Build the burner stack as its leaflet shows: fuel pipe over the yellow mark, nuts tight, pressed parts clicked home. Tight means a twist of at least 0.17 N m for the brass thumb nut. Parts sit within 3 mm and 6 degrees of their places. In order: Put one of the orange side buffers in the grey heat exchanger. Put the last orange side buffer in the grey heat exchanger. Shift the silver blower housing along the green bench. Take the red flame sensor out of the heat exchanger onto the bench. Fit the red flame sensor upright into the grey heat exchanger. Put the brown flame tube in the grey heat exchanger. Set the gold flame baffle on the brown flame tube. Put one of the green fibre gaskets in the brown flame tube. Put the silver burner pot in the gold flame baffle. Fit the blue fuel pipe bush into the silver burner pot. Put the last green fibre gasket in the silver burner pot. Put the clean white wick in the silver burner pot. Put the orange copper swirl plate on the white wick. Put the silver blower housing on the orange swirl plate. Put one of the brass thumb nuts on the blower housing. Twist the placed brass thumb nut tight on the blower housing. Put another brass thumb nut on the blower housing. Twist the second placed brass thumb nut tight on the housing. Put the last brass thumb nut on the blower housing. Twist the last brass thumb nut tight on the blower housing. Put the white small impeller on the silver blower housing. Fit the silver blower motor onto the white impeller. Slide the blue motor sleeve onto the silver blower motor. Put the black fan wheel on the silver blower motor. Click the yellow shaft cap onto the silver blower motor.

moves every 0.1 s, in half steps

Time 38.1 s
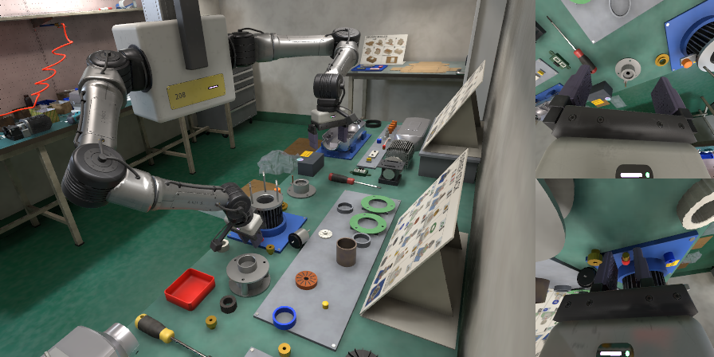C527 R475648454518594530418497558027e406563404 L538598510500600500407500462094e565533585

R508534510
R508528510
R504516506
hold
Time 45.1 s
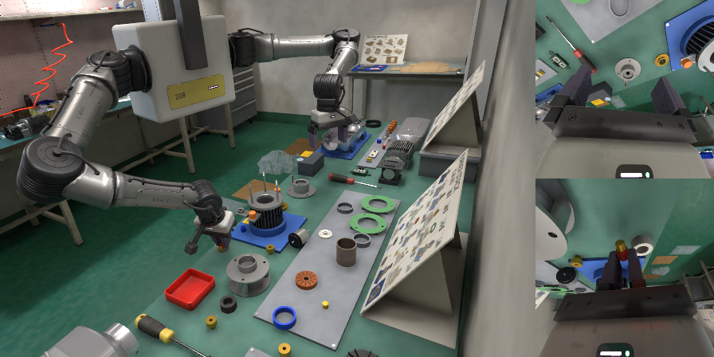C527 R455640449512593534406500535013e388556399 L538598510500600500407500462094e565533585

R518462547553500480500
R518462549555500480500
R518460547555500480500
R518460547553500480500
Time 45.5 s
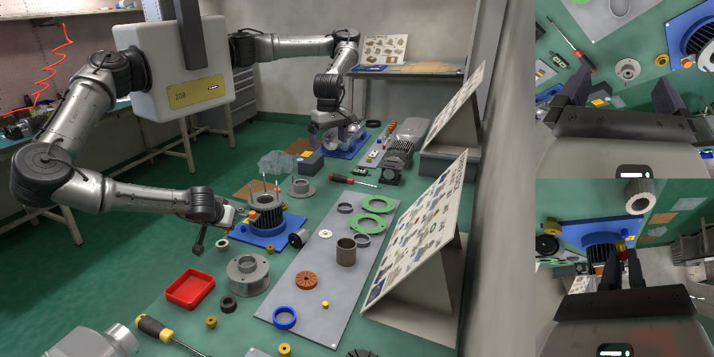C527 R459632459524571566406500534013e382560401 L538598510500600500407500462094e565533585

R518460545553500480500
R518460545553500480500
R516460545553500480500
R516460543553500480500
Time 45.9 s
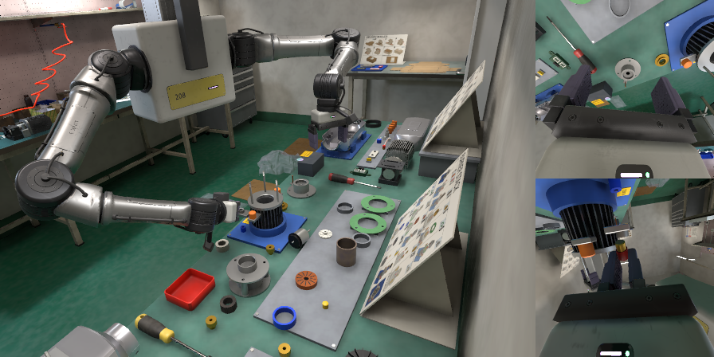C527 R463624468532539587406500535013e377572406 L538598510500600500407500462094e565533585

R515464539553500482500
R513474536545500484500
R511488528538500487500e498560544
R505506518522498491500e496554542
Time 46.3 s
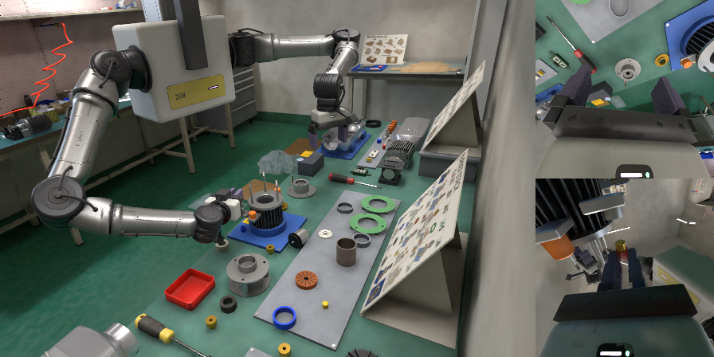C527 R466618475535505594406500535013e376584414 L538598510500600500407500462094e565533585

R500522508e495542536
R500520502502500500500
hold
hold
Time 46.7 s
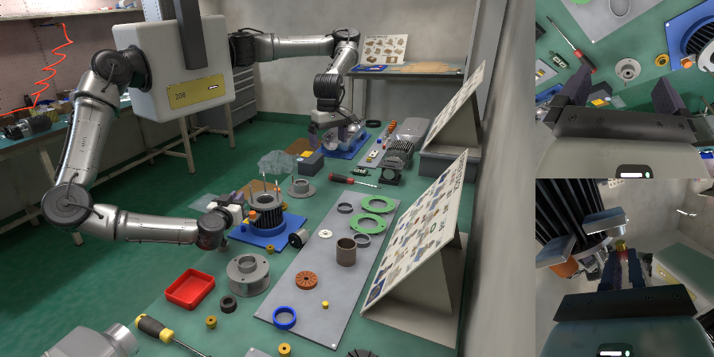C527 R466622476534500594406500534013e376590420 L538598510500600500407500462094e565533585

hold
R500502500
R500506500
R502510500
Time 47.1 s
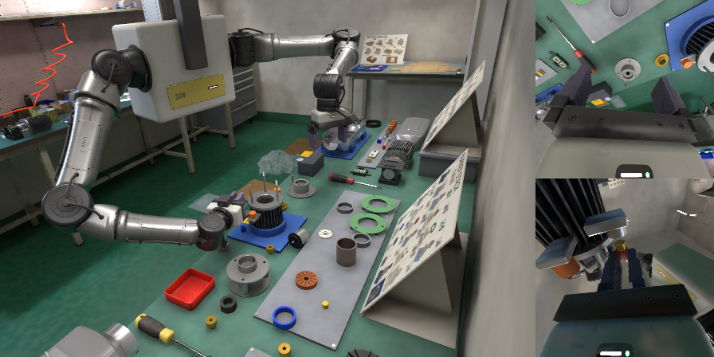C527 R466622476534501594406500534013e376590420 L538598510500600500407500462094e565533585

R500512500
R500512500
R500512500
R500510502
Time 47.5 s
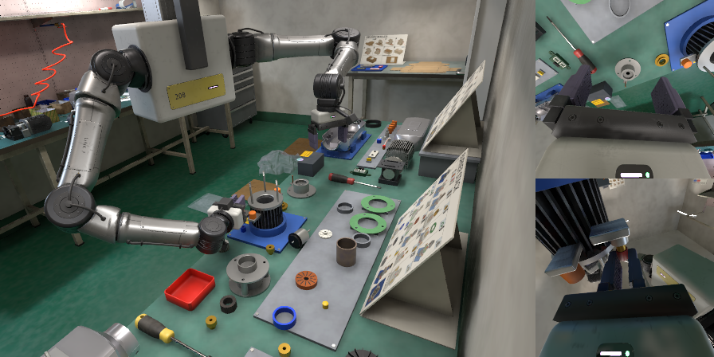C527 R466625476534501594406500534013e377591420 L538598510500600500407500462094e565533585

R500510502
R500512500
R500512500
R500512500
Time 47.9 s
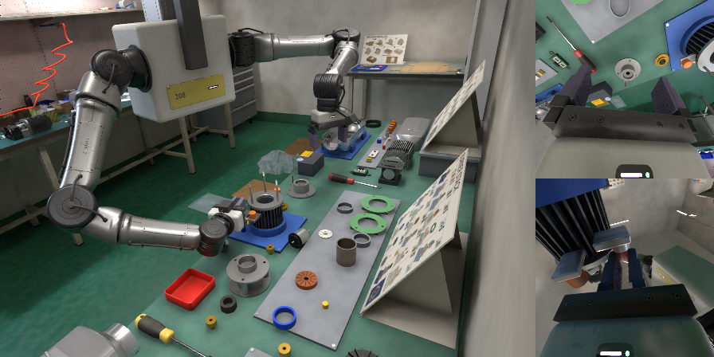C527 R466627476534500594406500534013e377592421 L538598510500600500407500462094e565533585

R500514500
R500516500
hold
hold
R500508502
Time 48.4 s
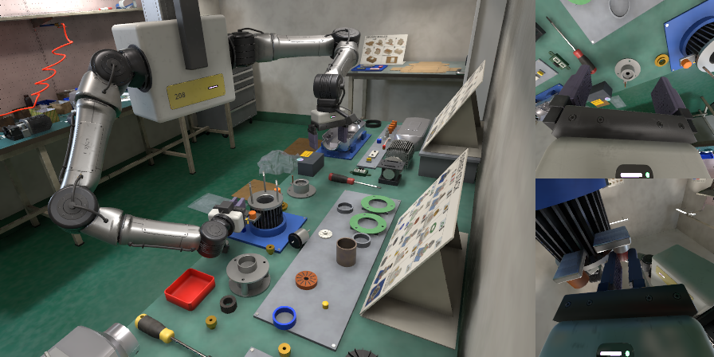C527 R466627476534499594406500534013e377592422 L538598509500600500407500462094e565533584

R500504502496502502510 L500500498500500500472
R500502502496502500506 L499508480500502500500
R500498500498500500500 L500518456500504500500
R500474500 L499530424500506500500
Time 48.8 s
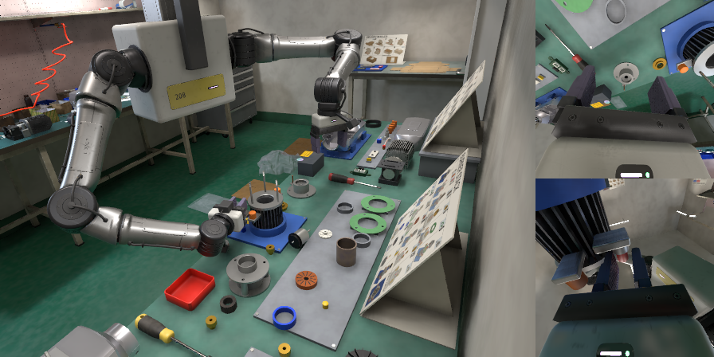C527 R466627476534500594406500534023e377592422 L538601504500600500407500464078e565534580

R500444498 L500538400500508500500
R500408496 L498546386500510500500
R500384496498500500540e484448459 L498548384500510500500
R498370494494496498540e490436452 L498548384498510500500e478526385
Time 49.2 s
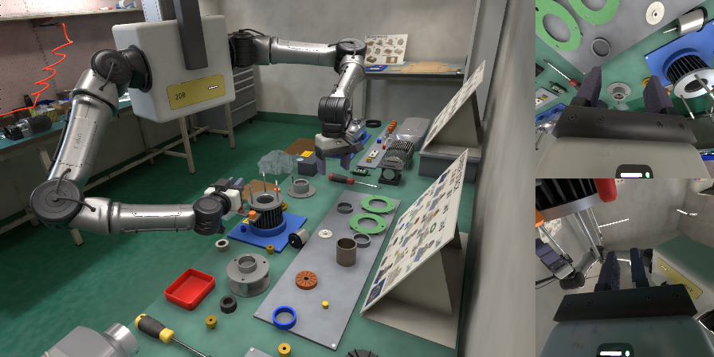C527 R466607476534502594406500534019e374585416 L538610481499600501404499470066e564540557

R493374486490490494540e496432454 L500546382498510498500
R487402472476480489540 L500546384498510498500
R483438461463472483540 L500548384500508500500
R480472453457468482540 L500546386500508500500
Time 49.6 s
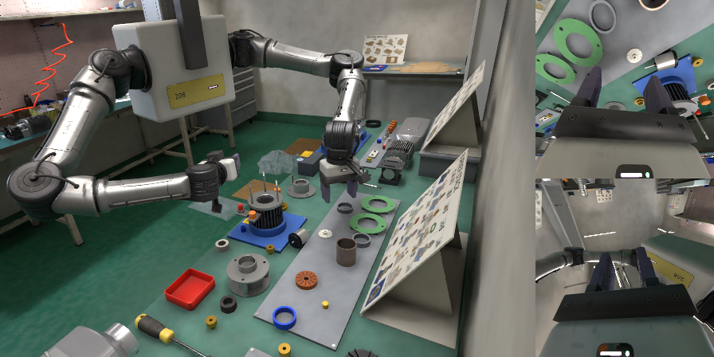C527 R463589470520518596403514518041e375571407 L538620457499600501403499477066e556546535

R480492451457466480540 L500544392498508500500
R480504449455466480540 L499538410498508498500
R480510449455466482540 L499530428498506498500
R480514449455466482500 L500522448500504498500
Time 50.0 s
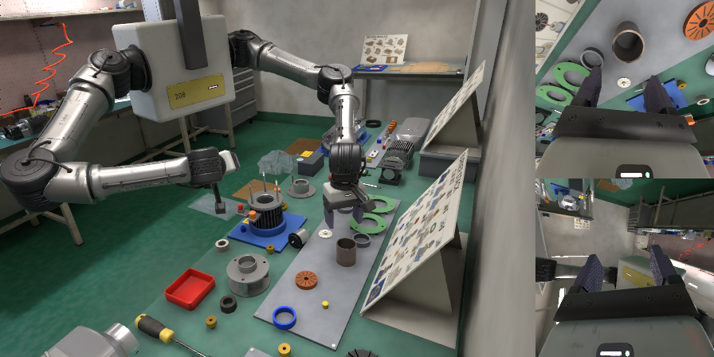C527 R459590459502547588405528488077e378562402 L537627439499600500402499482066e544553517

R482516449455466482500 L503514464500504500500
R482516449455466482500 L501508482
R482516447455466482500
R482514445455466482500
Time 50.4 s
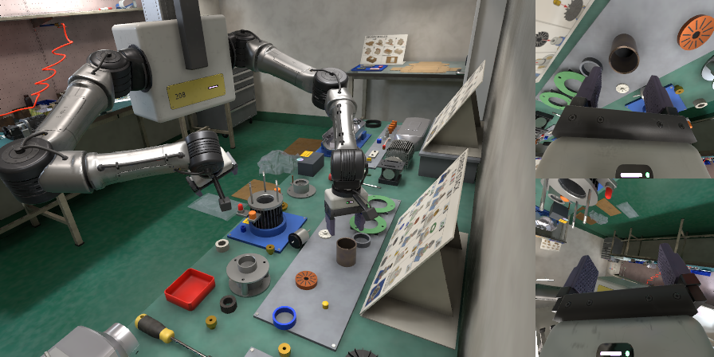C527 R455593448491573568416532455094e379556400 L537629436499600501401499483066e540555512

R484514445455466482500
R486512444455466482500e494468490
R486512444455466480500
R486512442455466480500
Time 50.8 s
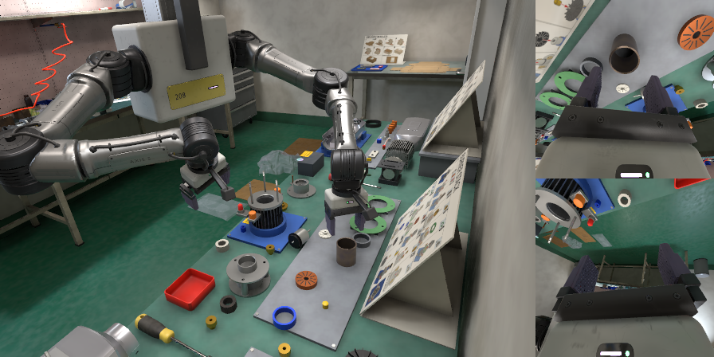C527 R452596436490591539435524428094e378550398 L537629436499600501401500483066e540555512

R486512444457468482500 L500500500
R488510446459470483500
R490508452461472485500
R493506462470478487500
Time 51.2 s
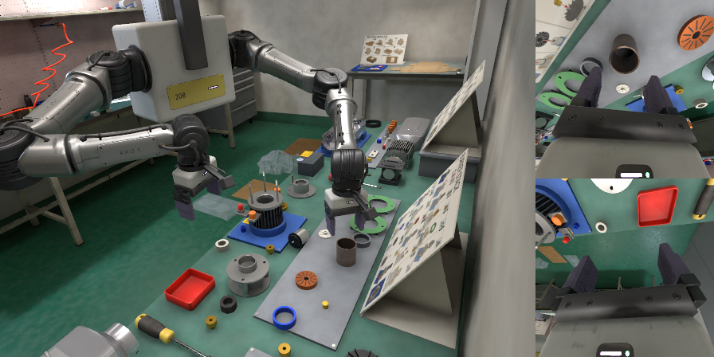C527 R450598426495599510454507412094e374547398 L537629435499600500401499483066e540555512

R493504472478484489500
R495502480486488493500
R498502488490492496500
R500500494
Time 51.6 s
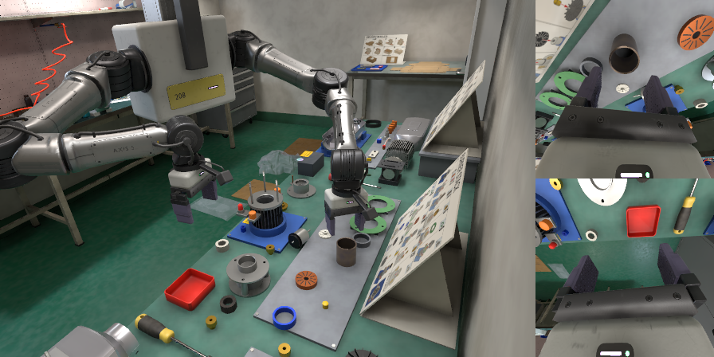C527 R449598422500600500461500408094e371546398 L537629436499600501401499483066e540555512

hold
hold
hold
L502520502
L502540504498500498500
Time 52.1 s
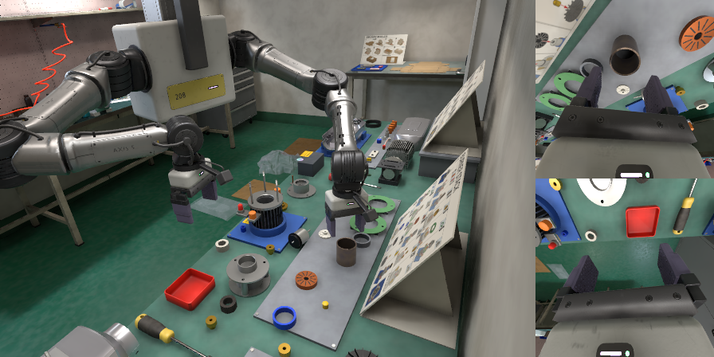C527 R449598422500600500461500408094e371546398 L538631436499600501401500483066e539556512

L500550504e486522495
L500542502
L502536500
L502530500
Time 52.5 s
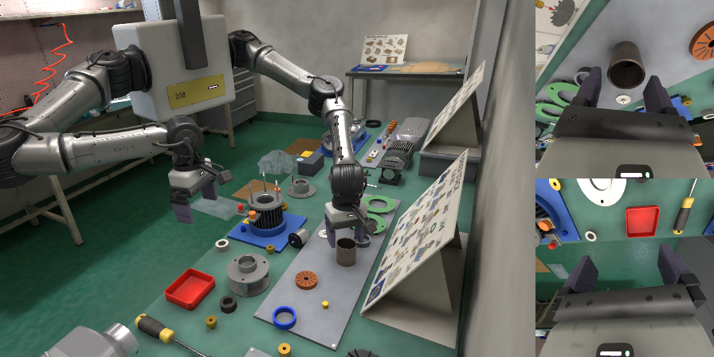C527 R449598422500600500461500408094e371546398 L538640436500600500401500483066e536560511

L500518500
L500506500
hold
L502500500500500500460
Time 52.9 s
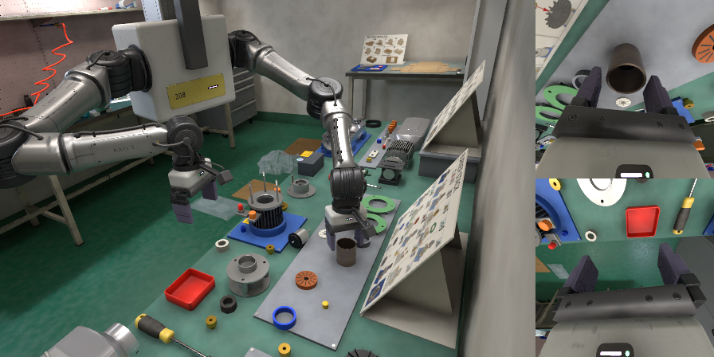C527 R449598422500600500461500408094e371546398 L538641436500600500401500483066e535562511

L500500500500500500460
L498500500500500500460
hold
L502500500500500500460
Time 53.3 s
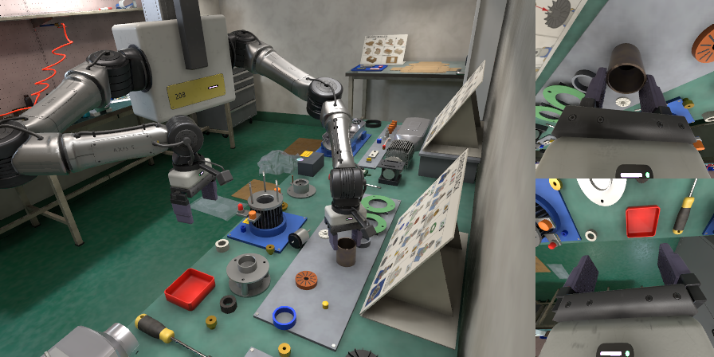C527 R449598422500600500461500408094e371546398 L538641436500600500401500483052e535562511

L502500500500500500490
L500500500500500500490
L500500500500500500490
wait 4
L500476500
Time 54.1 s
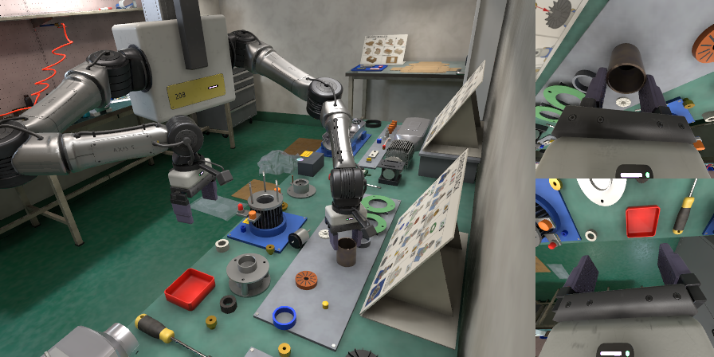C527 R449598422500600500461500408094e371546398 L538641436500600500401500483051e535562511

L500448500
L502412498
L500390500e538436511
L500376502e538424513
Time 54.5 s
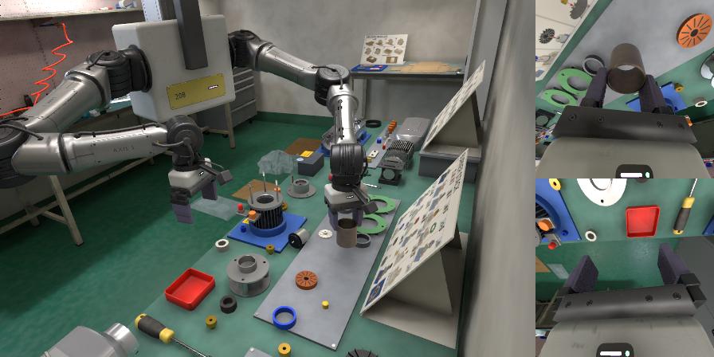C527 R449598422500600500461500408094e371546398 L538622436501600499401500483051e542553514

L496374506e535426515
L483376515e533430523
L465382527502502502500e531436529
L448394544502506502500e531436535
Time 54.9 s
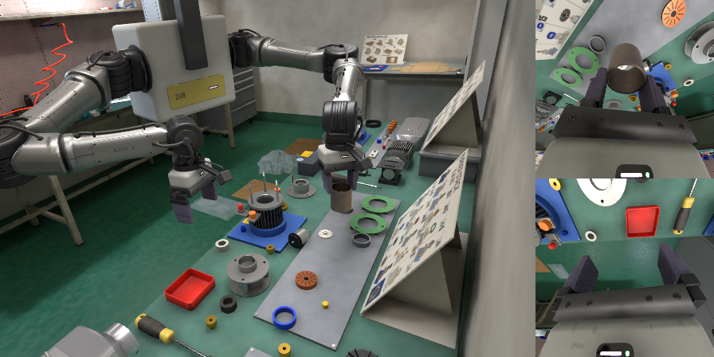C527 R449598422500600500461500408094e371546398 L533598440500600500401500484051e549538518

L434408556502506500500
L424420565502508500500
L420426569500508502500
L419432571500508502500
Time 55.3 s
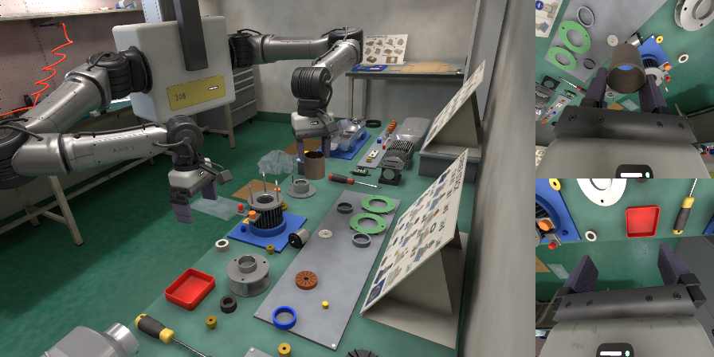C527 R449598422500600500461500408094e371547398 L518581453500600499401500489051e554528526

L415436573502508502500e511462522
L409452577502508502500e504466512
L407474579502508500500e502476506
L407508581502510500500
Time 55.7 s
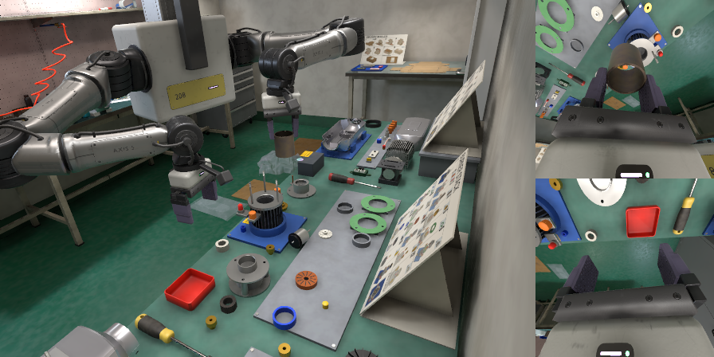C527 R449598422500600500461500408094e371546398 L500573469501600499400501495051e556521529

L411538577502510502500
L426572563
L446598546500504502500
L467612527
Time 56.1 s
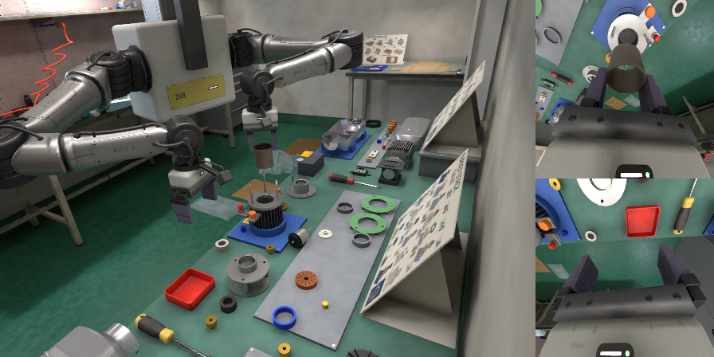C527 R449598422500600500461500408094e371546398 L486589481500600500400500500051e554529526

L485614515e490570492
L496600504
L500580500500502500500
L500556500
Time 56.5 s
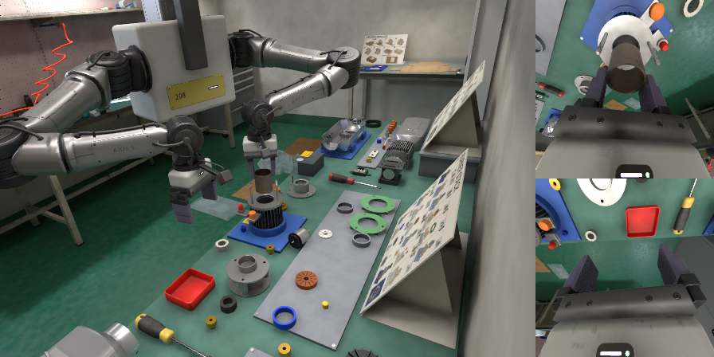C527 R449598422500600500461500408094e371546398 L485609482500600500400500500051e552543525

L500536500
L500518500
hold
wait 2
L500502500
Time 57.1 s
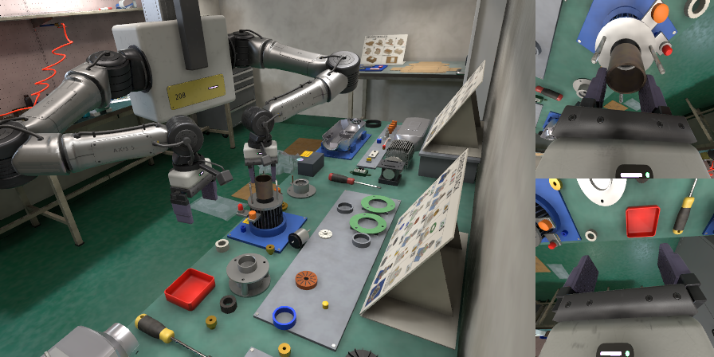C527 R449598422500600500461500408094e371546398 L485612482500600500400500501051e552546525

L500504500
L500508500
L500510500
L500512500
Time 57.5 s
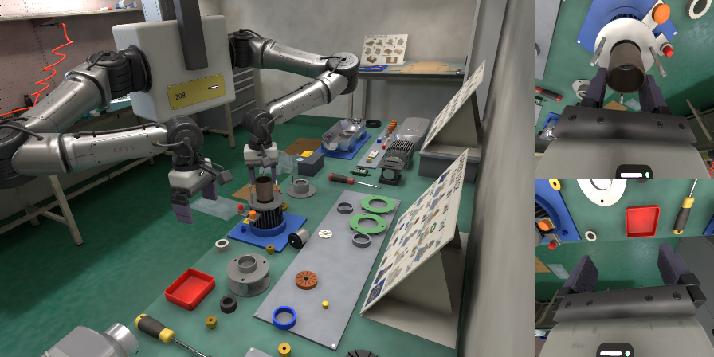C527 R449598422500600500461500408094e371546398 L485614482500600500400500501051e552547525

L500510500
L500510500
L500510498
L500510498
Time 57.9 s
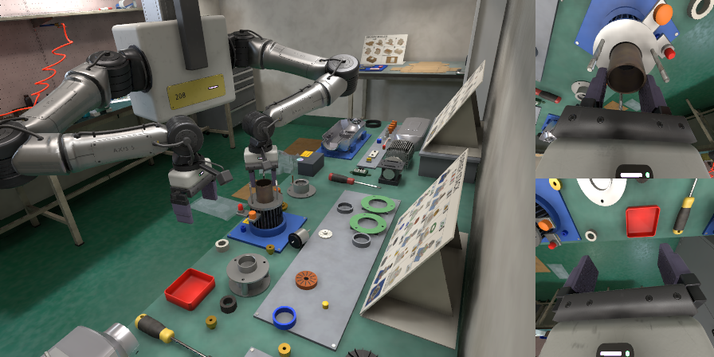C527 R449598422500600500461500408094e371546398 L485616482500600500400500501051e551549525

L500510500
L500510500
L500510500
L500510500
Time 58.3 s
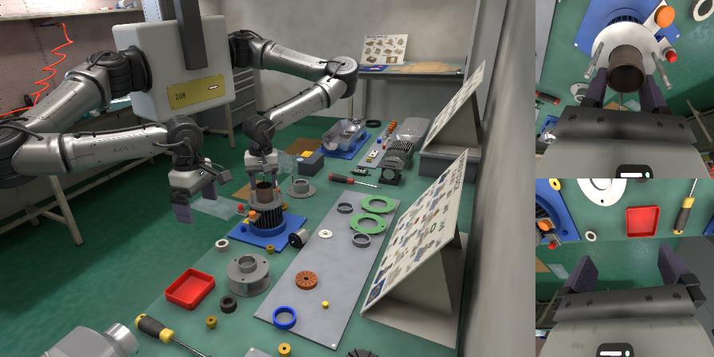C527 R449598422500600500461500408094e371546398 L485618482500600500400500501051e551550525

L500510502
L500510500
L500510500
L500510500
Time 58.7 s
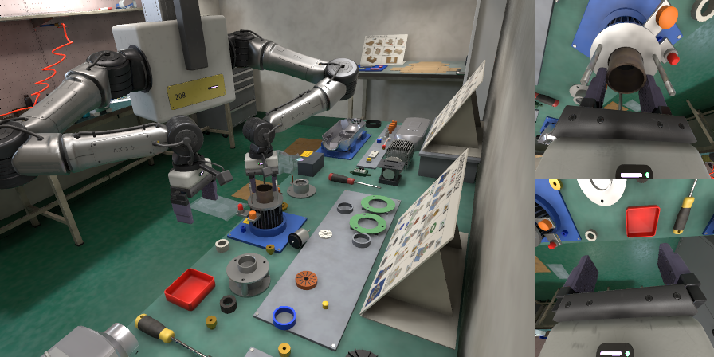C527 R449598422500600500461500408094e371546398 L485620482500600500400500501051e550551525

L500512500
L500512500
L500510500
L500510500
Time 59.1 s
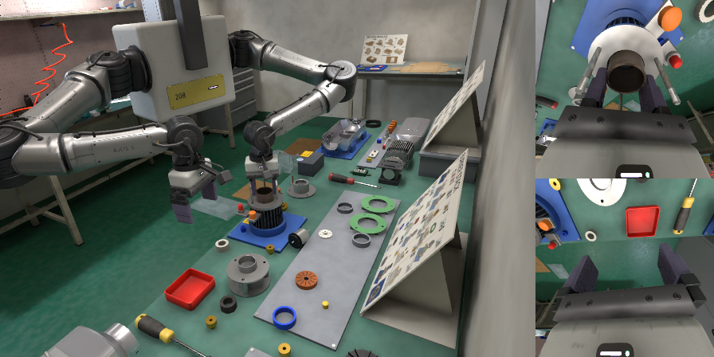C527 R449598422500600500461500408094e371546398 L485623482500600500400500501051e550553526

L500510500
L500510500
L500510500
L500510500
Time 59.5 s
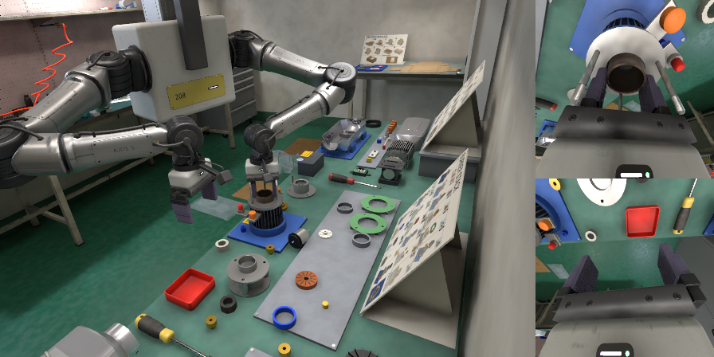C527 R449598422500600500461500408094e371546398 L485625482500600500400500501051e550554526

L500510500e498502498
L500508500e498498496
hold
hold
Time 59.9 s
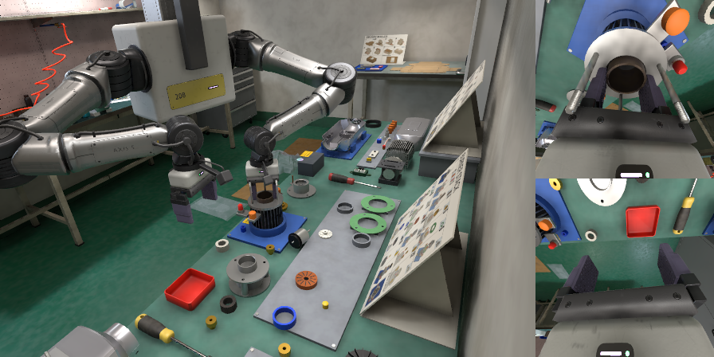C527 R449598422500600500461500408094e371546398 L485627482500600500400500501051e549554525

hold
L500500500500500500510
L500500500500500500506
hold
hold
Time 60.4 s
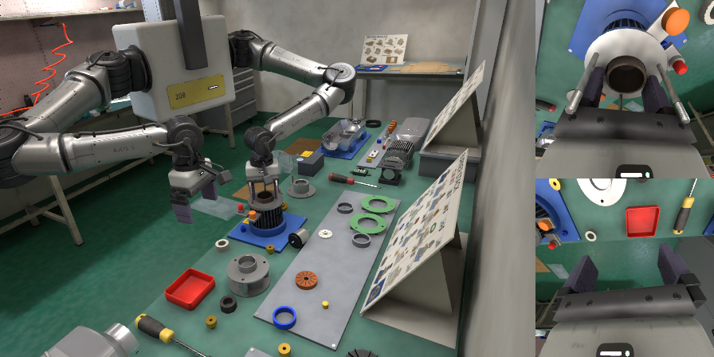C527 R449598422500600500461500408094e371546398 L485627482500600500400500501061e549554525

hold
hold
L500496500
L500476500
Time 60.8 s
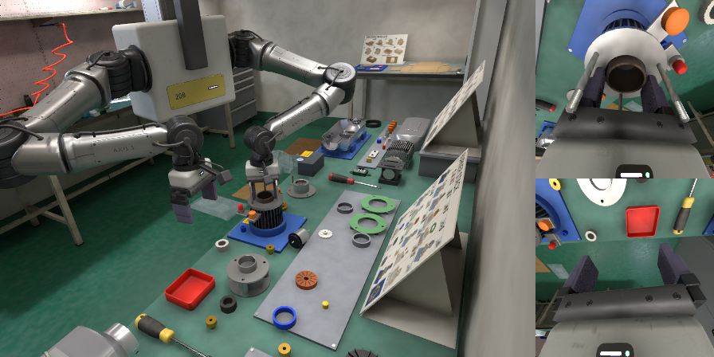C527 R449598422500600500461500408094e371546398 L485626482500600500400500501057e549554525

L502450502500496500500
L509422520500484500500
L516406543500470500500
L520408565500456500500e538454555
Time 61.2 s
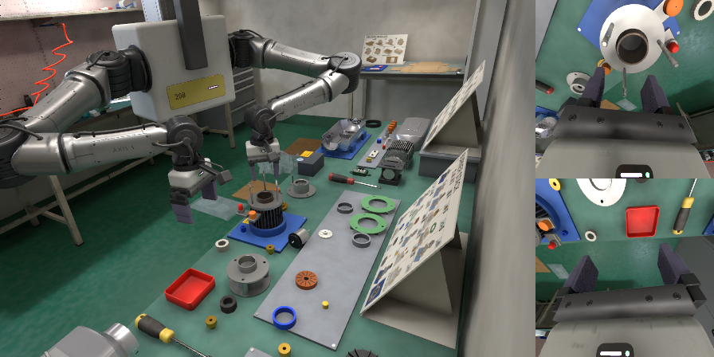C527 R449598422500600500461500408094e371546398 L487609488500600499401500486057e554547529

L525426577502448500489e538462567
L525462581502444500500e533486575
L525502581502444500500e525514581
L521556571502452500500e515546578
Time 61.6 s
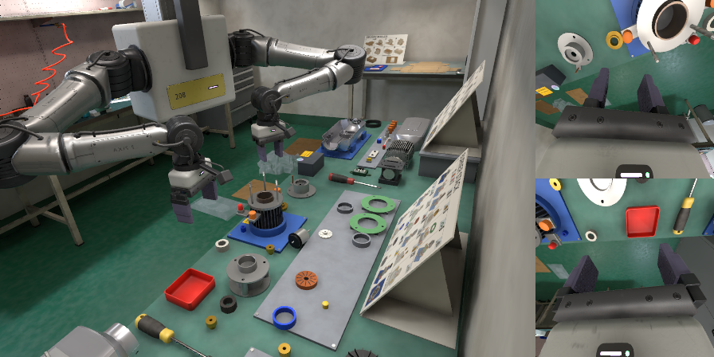C527 R449598422500600500461500408094e371546398 L492604504500600500414500449046e560544544

L516596557502462500500e505566570
L509616538500474500500e492574550
L505616520500486500500e485568531
L502602508e485556515
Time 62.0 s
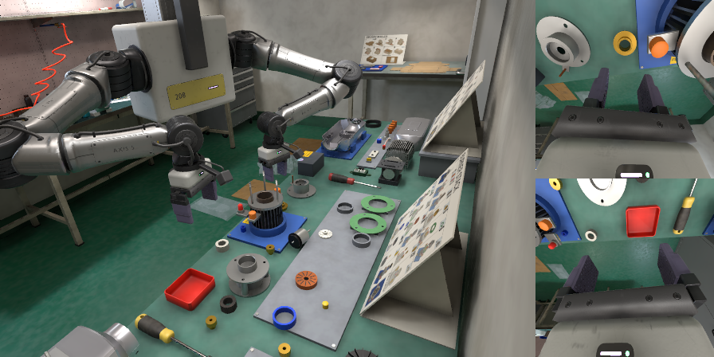C527 R449598422500600500461500408094e371546398 L494628511500600501423500436046e559558555

L500582502e486542507
L500558500e488530502
L500538500e492520502
L500518500e496510500
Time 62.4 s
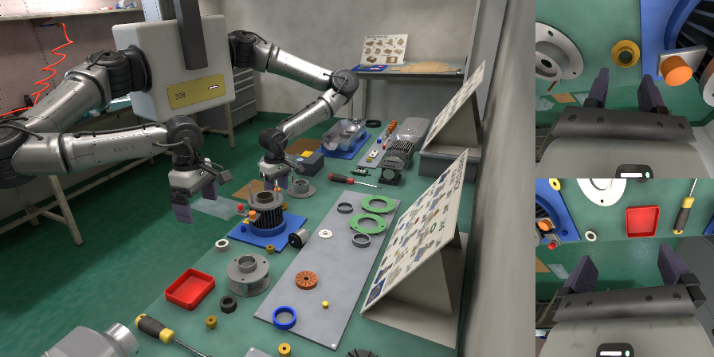C527 R449598422500600500461500408094e371546398 L494639511500600500423500436046e557565556

L500506500
hold
hold
L502520500
L502540500
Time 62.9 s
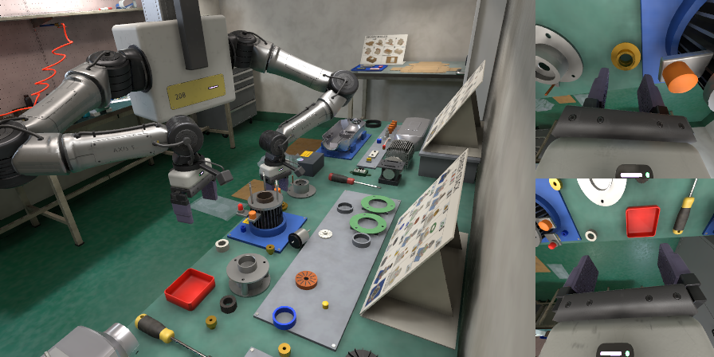C527 R449598422500600500461500408094e371546398 L494642511500600500423500436046e556566556

L500548500
L500542500
L500536500
L502530500e494512498
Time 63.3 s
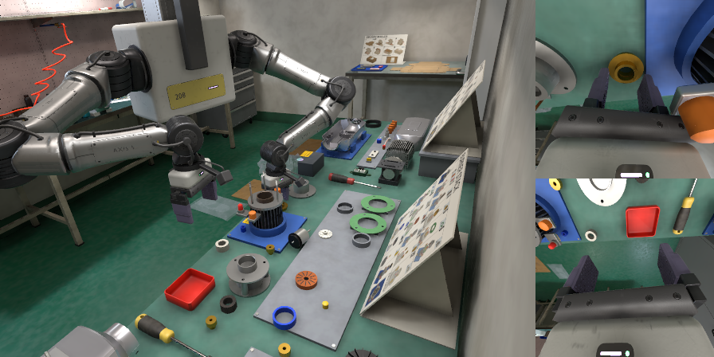C527 R449598422500600500461500408094e371546398 L494650511500600500423500436046e554571556

L500518500e498504496
hold
hold
L500500500500498500460
L500500500500498500460
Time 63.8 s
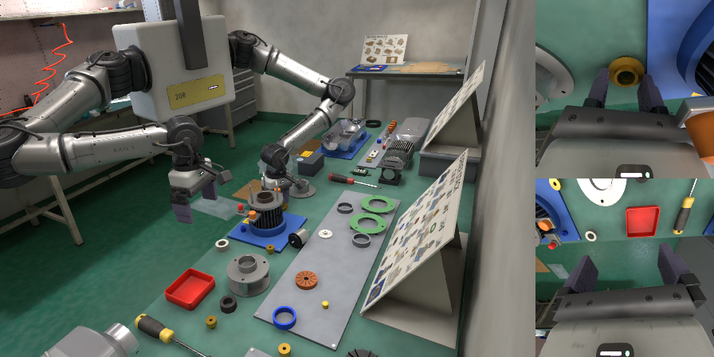C527 R449598422500600500461500408094e371546398 L494652511500600500423500436046e554571556

L500500500500500500460
hold
L500500502500500500460
L500500500500500500467
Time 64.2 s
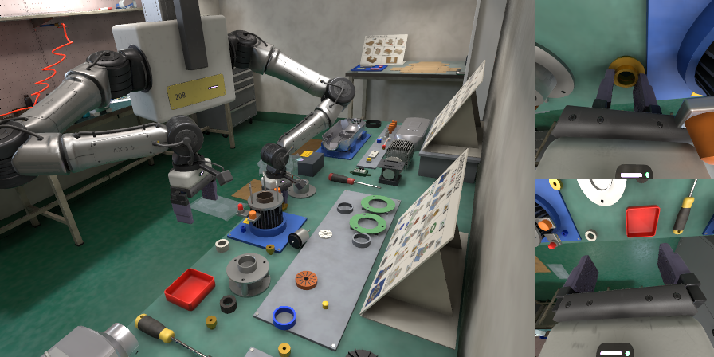C527 R449598422500600500461500408094e371546398 L494652511500600500423500436032e554571556

L500500500
L500500500
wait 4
L500474500
L500444500
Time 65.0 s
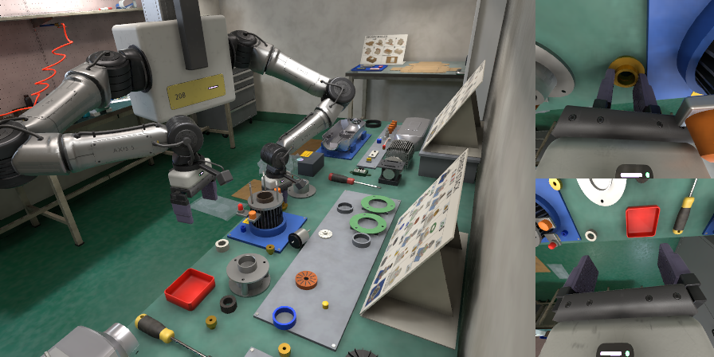C527 R449598422500600500461500408094e371546398 L494650511500600500423500436031e554571556

L502410498e522454499
L502386498e526440497
L500370496e528430493
L498368492500502500500e523428485
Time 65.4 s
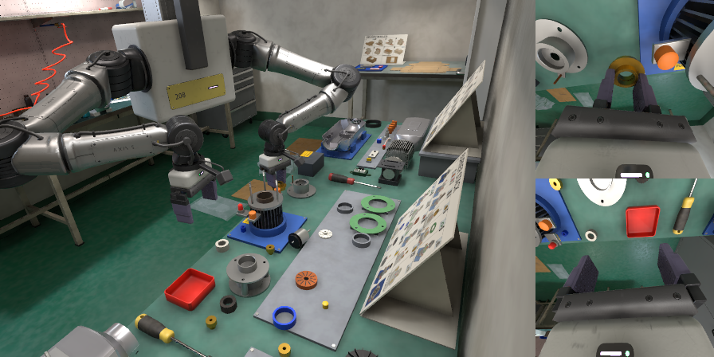C527 R449598422500600500461500408094e371546398 L494628511500600500423500436031e559559556

L493372478500508500500e517424465
L487376460500514500500
L478386437502522500500
L469402419502528500500
